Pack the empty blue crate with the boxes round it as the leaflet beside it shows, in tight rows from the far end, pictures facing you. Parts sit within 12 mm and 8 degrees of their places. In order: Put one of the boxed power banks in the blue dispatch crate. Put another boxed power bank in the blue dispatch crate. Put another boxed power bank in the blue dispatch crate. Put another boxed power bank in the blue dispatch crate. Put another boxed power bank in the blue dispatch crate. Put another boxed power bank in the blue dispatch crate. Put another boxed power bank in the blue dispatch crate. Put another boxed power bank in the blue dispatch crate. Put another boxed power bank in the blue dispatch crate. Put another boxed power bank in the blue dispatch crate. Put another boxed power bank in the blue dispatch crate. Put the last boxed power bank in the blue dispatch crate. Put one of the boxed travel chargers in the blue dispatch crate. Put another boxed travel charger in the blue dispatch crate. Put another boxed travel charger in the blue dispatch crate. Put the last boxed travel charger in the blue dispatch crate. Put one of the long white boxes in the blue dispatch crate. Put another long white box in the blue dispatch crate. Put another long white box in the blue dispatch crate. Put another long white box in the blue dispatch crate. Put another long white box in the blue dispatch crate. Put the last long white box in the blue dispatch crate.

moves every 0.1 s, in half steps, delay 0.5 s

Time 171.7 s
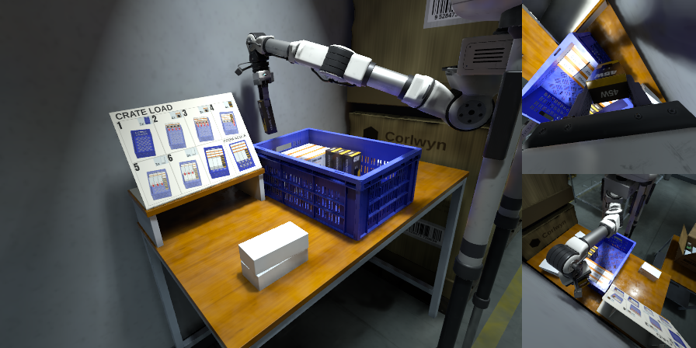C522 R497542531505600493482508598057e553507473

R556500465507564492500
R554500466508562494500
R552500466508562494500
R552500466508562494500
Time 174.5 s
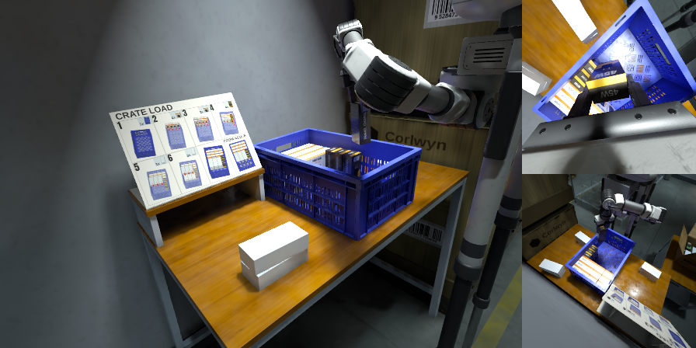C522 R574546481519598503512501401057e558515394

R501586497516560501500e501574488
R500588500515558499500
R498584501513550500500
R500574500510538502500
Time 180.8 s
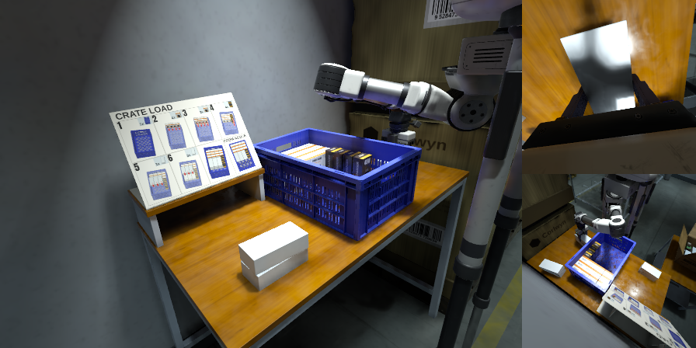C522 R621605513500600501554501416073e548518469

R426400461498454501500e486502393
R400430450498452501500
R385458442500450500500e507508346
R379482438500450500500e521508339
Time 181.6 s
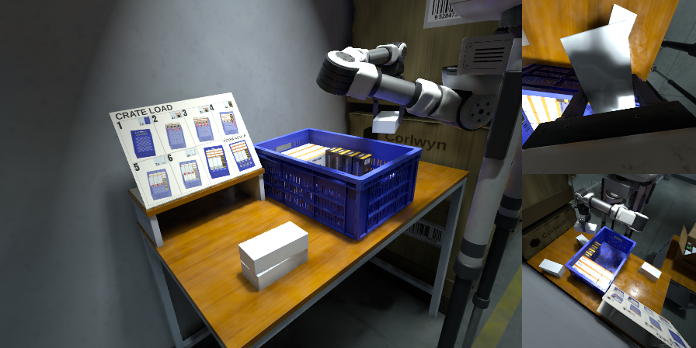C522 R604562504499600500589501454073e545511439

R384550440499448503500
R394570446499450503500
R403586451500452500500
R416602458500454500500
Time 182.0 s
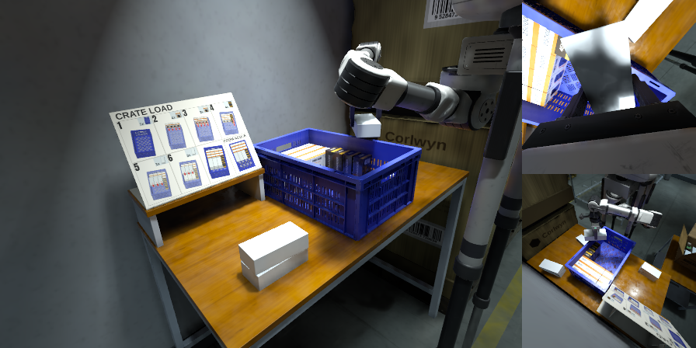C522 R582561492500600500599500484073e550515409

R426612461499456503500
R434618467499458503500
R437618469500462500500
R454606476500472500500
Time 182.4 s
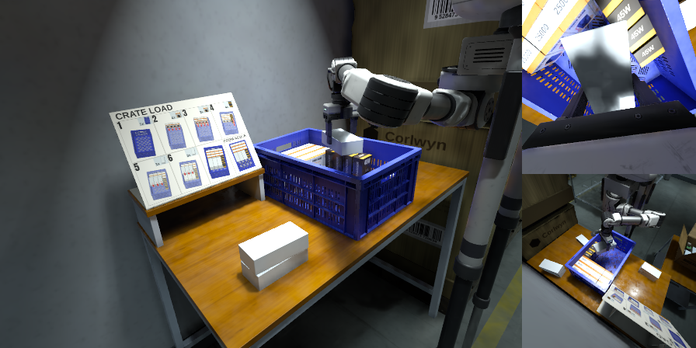C522 R558570480500600500598500520073e558523391

R471588483501482502500
R487556493501490502500
R495526498
hold
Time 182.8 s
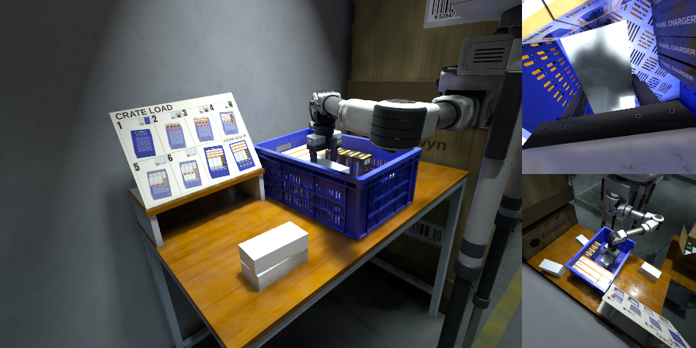C522 R543592472500600500587501550073e561533384

hold
hold
R488510504
R476522506e492520511
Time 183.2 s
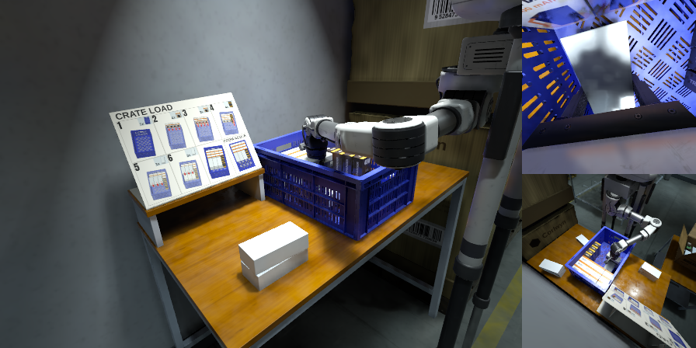C522 R536610469500600500578500562073e562542382

R474528506
R479524506498500501510
R488514504499500503507
hold
hold
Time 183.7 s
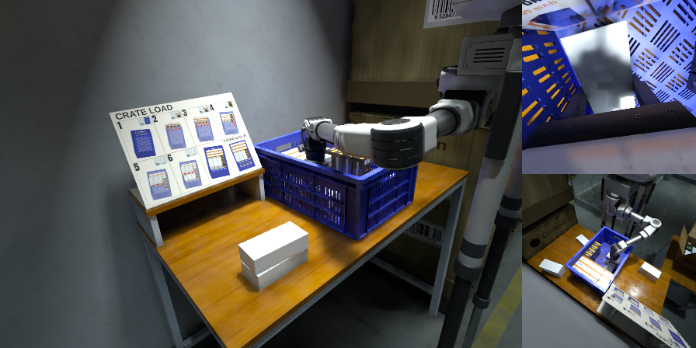C522 R534613469500600500578500562073e561543383

hold
hold
hold
R500500500
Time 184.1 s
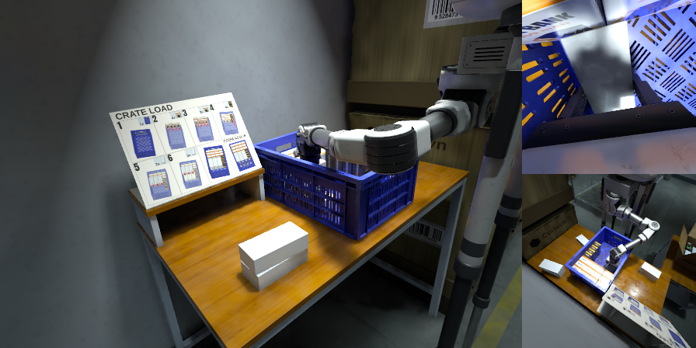C522 R530617470499600499578501562082e559546385

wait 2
R500474500
R501446502
R503428510500496500500
R507424523500490500516
R515414551500478500500
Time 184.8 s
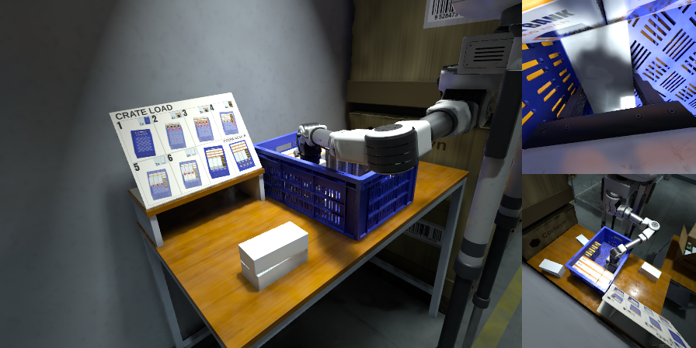C522 R531617470499600499578501562080e560546385

R520404575499468498500
R523398589499458498500
R526398595500452500500
R529406602500448500500
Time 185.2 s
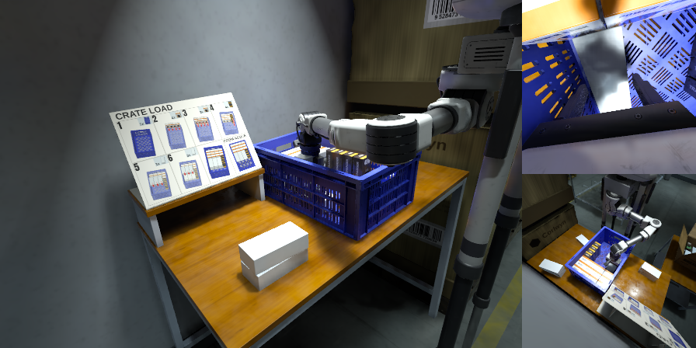C522 R531606471499600500577501564080e559541385

R531418610500446500500
R531436619502444499500
R533452627502442499500
R536470632502440499500e487470628
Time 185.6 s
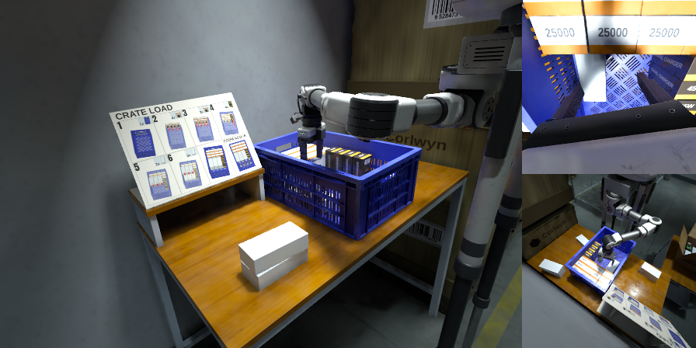C522 R534588484499600499562501578096e553531396

R537484634501440502500e494478633
R538500636501440502500
R535512635500440500500
R536528632502442499500
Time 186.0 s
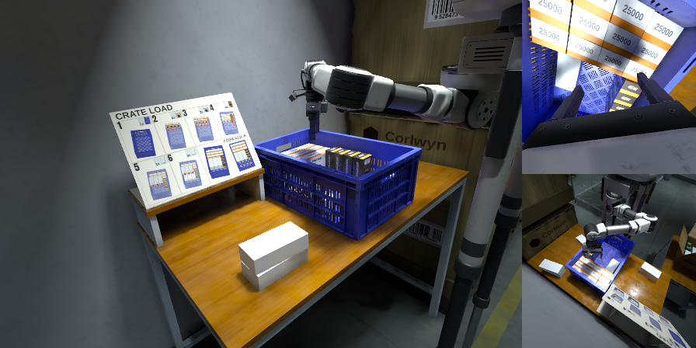C522 R542570510499600499523501597096e546518417

R535542630503444501500
R533556627503446501500
R531566621501448502500
R530576615501450502500
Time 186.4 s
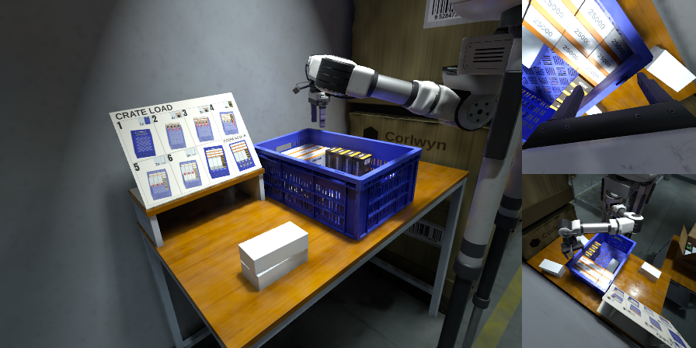C522 R549567535499600499486501599096e545513445

R528582607500456500500
R519582582502466499500
R511574553503478501500
R503548523
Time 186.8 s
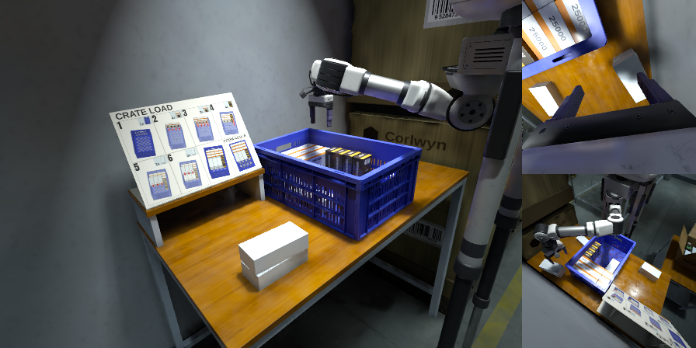C522 R556574562500600499448500585096e550515472

R499522507501496502500
R498506501
hold
R499502498
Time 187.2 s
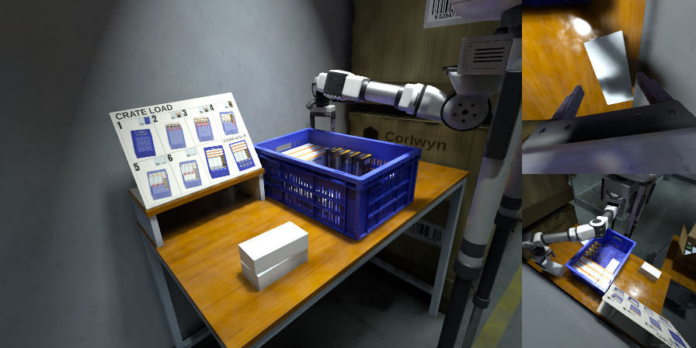C522 R563590584500600499424501565096e560525494

hold
R499504498
R499522498
R499544498500502500500
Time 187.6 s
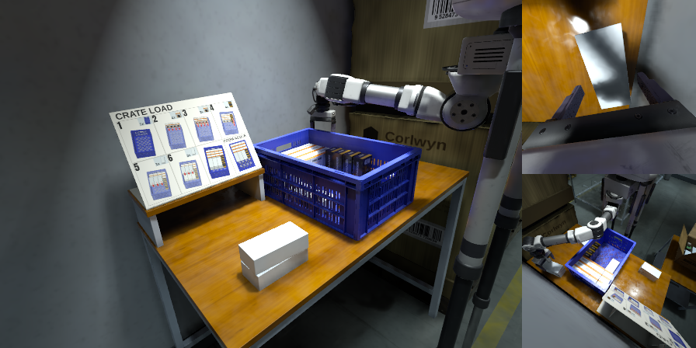C522 R563596587499600500421499561096e561528497

R499556498
R500550500500502500473
R500534500
R500514500
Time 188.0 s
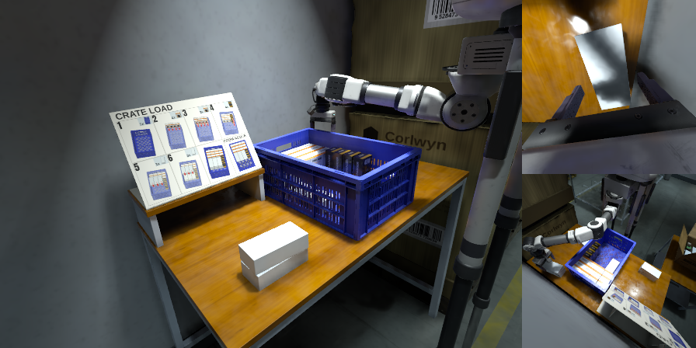C522 R563597586499600500421499561096e561528497

R500504500
hold
hold
hold
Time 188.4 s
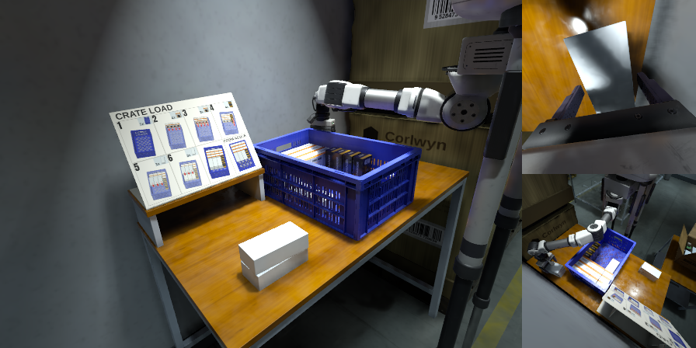C522 R563606586499600500422500562096e561533497

R500500500500500500495
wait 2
R499472498
R499442494
R497406481500502500500
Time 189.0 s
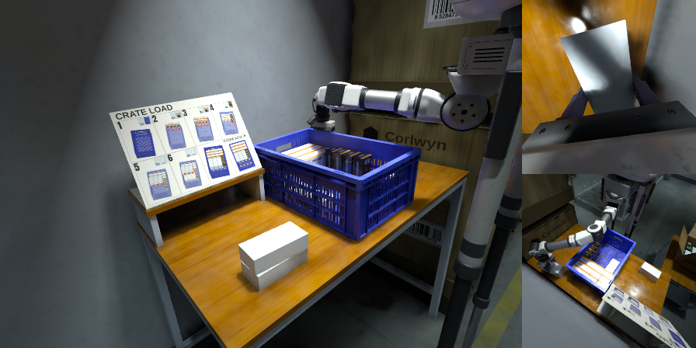C522 R563608586499600500422500562073e561534497

R499386467500508500500e484444463
R495370460500520500500
R497368454499534498500
R494378436499544498500
R493400412500548500500
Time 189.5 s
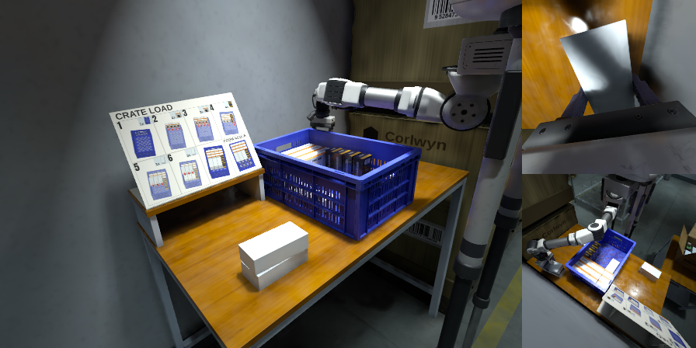C522 R563601585499600500422499562073e560531496

R489438386500552500500
R487472370498556501500
R486494359497558499500
R485500357497560499500
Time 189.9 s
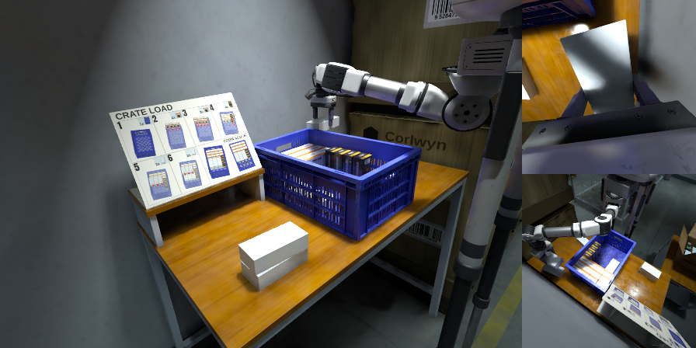C522 R562578578499600500431499572073e557519488

R485502357499562498500e476518362
R488502358499562498500e486526363
R488500358499562498500
R488500358497562499500
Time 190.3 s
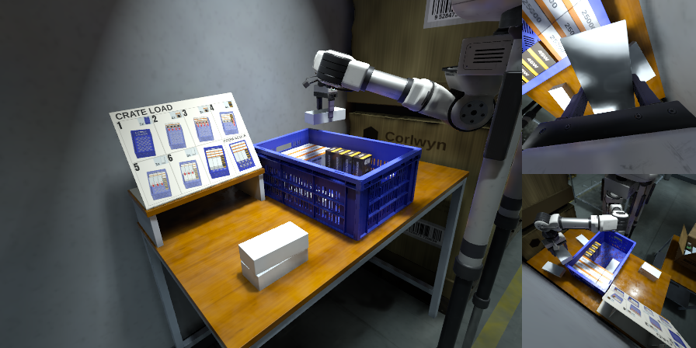C522 R560564557499600501461499592073e550510466

R485500357497560499500
R486506359500558500500
R488530371500556500500e540548372
R489562391497552499500e545538390
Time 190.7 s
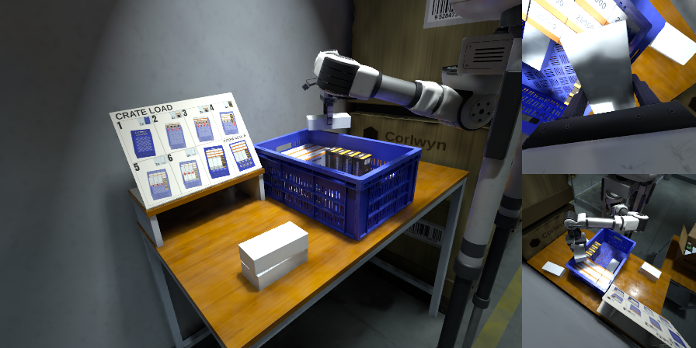C522 R557564524499600500509500600073e545512438

R495600433497548499500e530544431
R497626472499542498500
R500638496500530500500
R500636500500518500500
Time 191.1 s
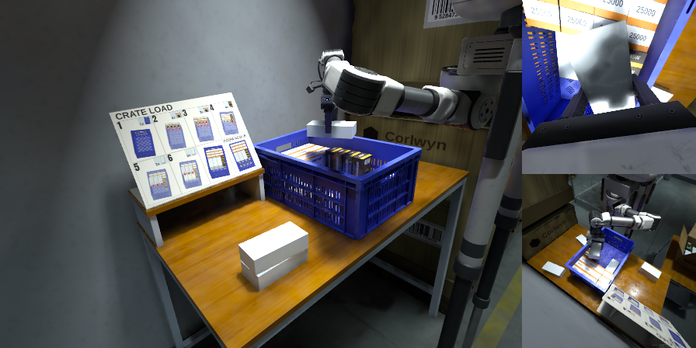C522 R554564498499600500545500589073e549519409

R502620499
R500596500
R500558500
R501524502
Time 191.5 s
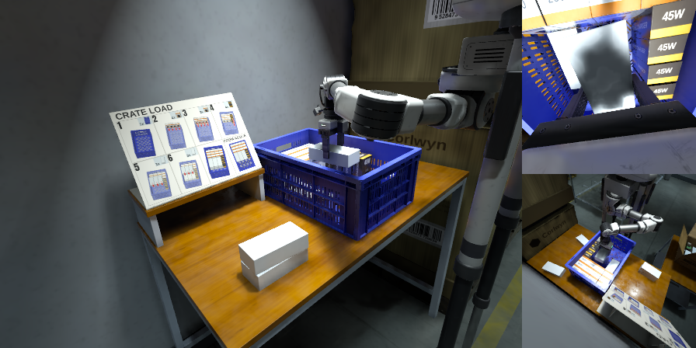C522 R553586483500600499575501566073e555530393

R500504500
hold
hold
R491510505500502500500
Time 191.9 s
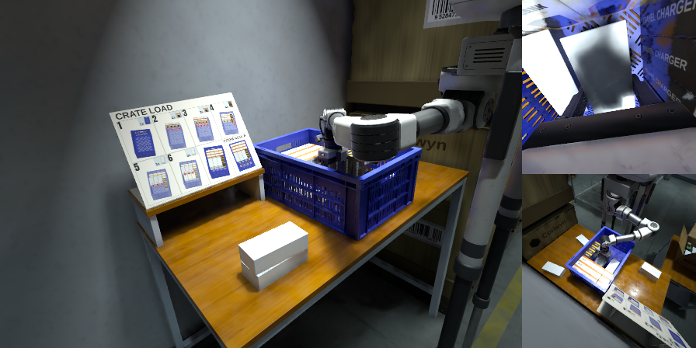C522 R553610483500600499578501562073e554542393

R481522507
R477526507
R480522506501500502510
R490514503501500502507
hold
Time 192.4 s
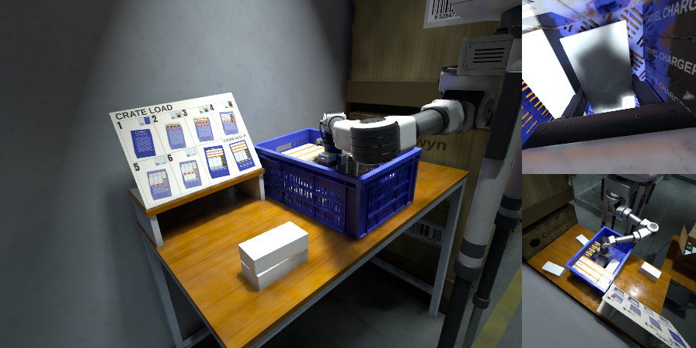C522 R553611483500600499578501563073e554544393

hold
hold
hold
hold
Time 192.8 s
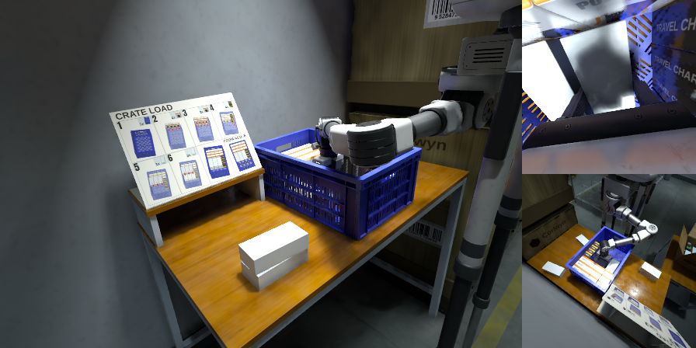C522 R549616484500600499579501562073e553546395

hold
R500486500490500512500e488484520
R500472500481500523500e475464544
R496470497480500526500
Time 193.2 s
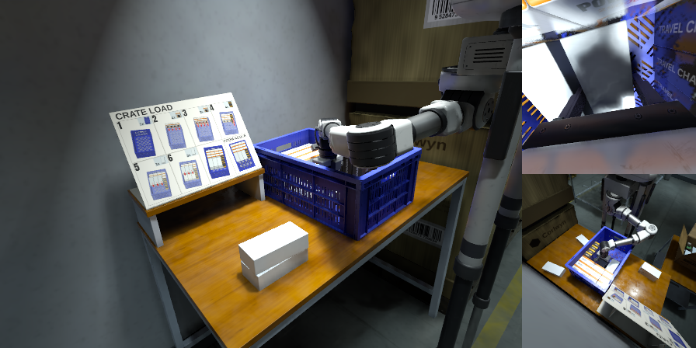C522 R548617484499600499579501562080e553546395

R489478492483500520500
R477488482490500512500
R469496475
R468500472
R471500474
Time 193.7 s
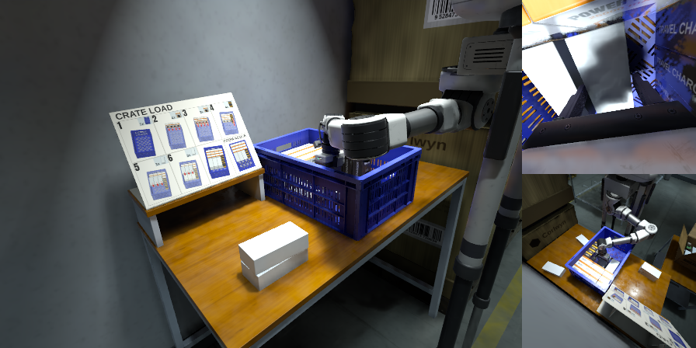C522 R548613484488599491578515561080e551543399

R481500485
hold
hold
hold
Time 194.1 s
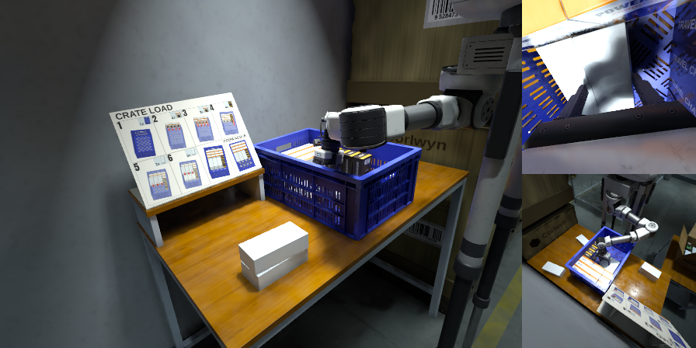C522 R544611480481597486576524560080e550537401

hold
hold
R501500502
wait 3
R505472504
R506440508
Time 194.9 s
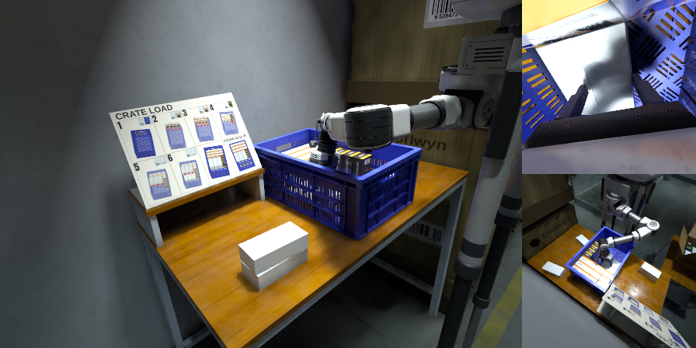C522 R540611478481597486576524560080e551537397

R505402504
R499378498e512444494
R495360496e516438492
R495358496
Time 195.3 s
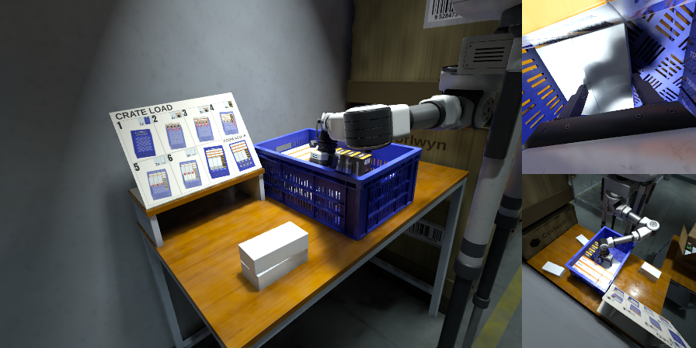C522 R541611478481597485576524560080e551537398

R496374497
R496400497
R496440497
R497474499
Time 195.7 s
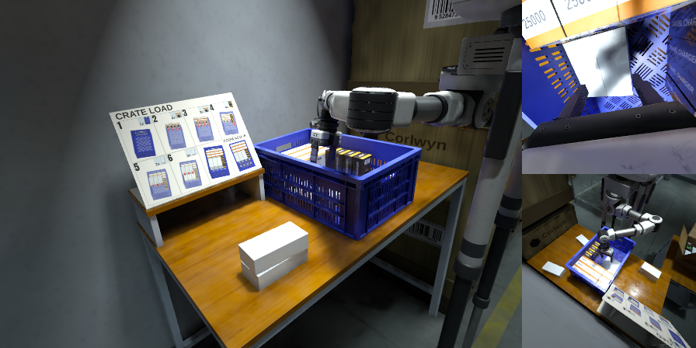C522 R541589479481597486576524560080e553528397

hold
hold
hold
B496500500
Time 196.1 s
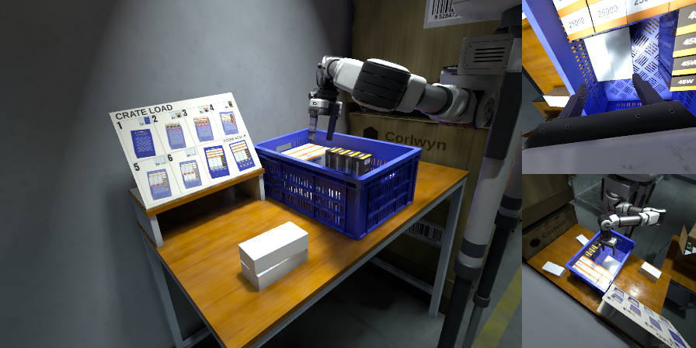C522 R541567478481597486576523560080e556516396

B485500500
B469501500
B455501500
B445500500
B442500500
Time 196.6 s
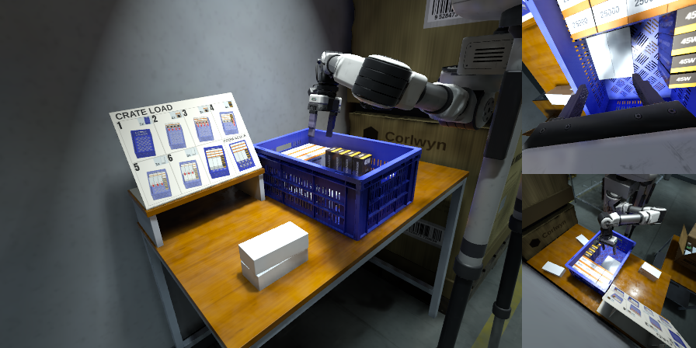C522 R540563478481597486576523560080e556514397

B445500500
B454501500
B467500500
B483500500
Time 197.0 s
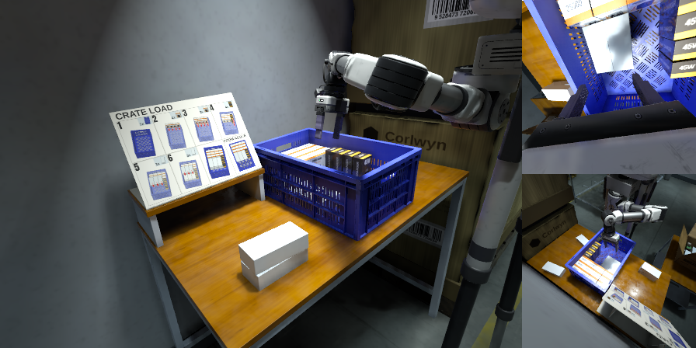C522 R547564470482597485576523560080e563514388

hold
hold
hold
hold
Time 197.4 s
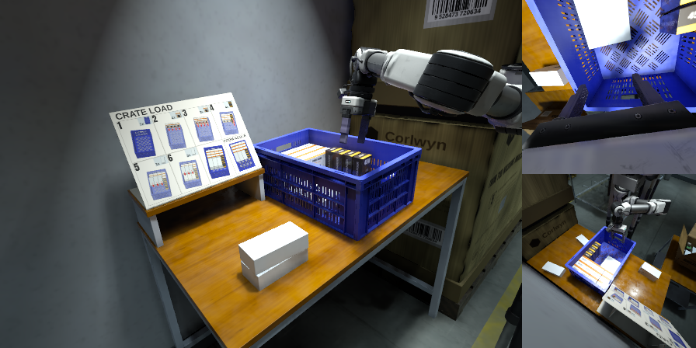C522 R561563451481597486576523560080e577514370

hold
hold
R476502479501488502500
R450502454505474504516
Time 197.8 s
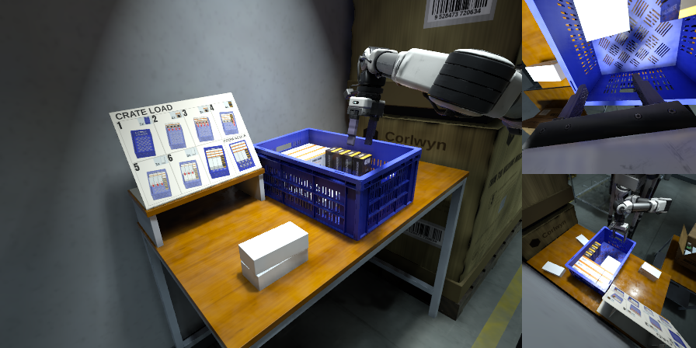C522 R564563448481597486576523560080e580514367

R423502429509456509500
R408504417511444512500
R398504411512434514500
R397506409513428516500
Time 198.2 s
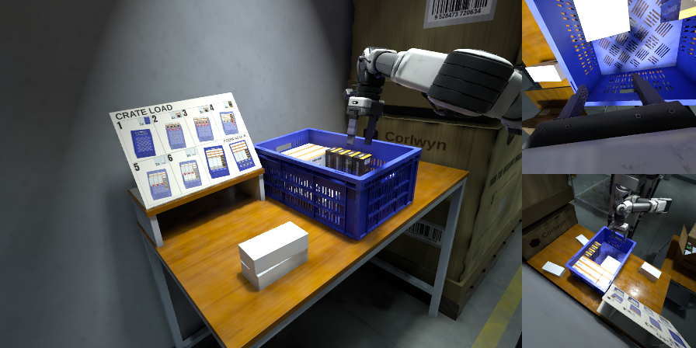C522 R564564449481597486576523560080e580514367

R401512411514426518500
R405524416515426517500e514528475
R414552425515426517500
R422580432515428517500
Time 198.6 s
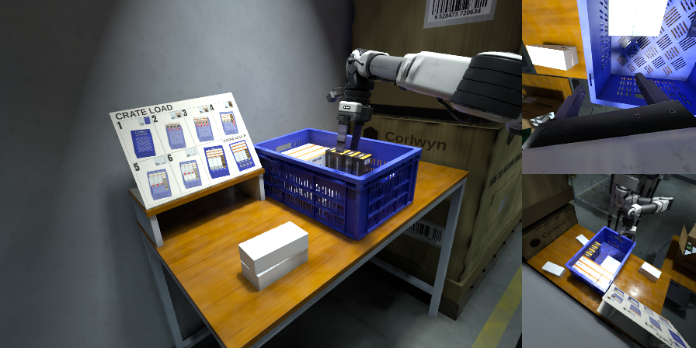C522 R552564438481597485560523577091e585516358

R431598439515432517500
R437604447514440515500
R450594460510456511500
R466576473506470508500
